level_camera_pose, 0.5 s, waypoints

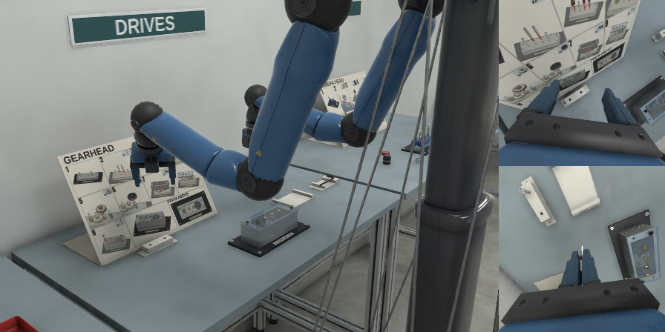R 20 539 1502, 0 100 1, 59 1 -81, 9. L -252 483 1276, -6 87 50, 99 0 13, 80. Base. Camera 677, 0 33 94, 100 1 0
R505635626500600501559501419009 L437621569494587550599500513080 B500500500

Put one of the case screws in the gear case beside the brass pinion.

R501633595499600500600501506000
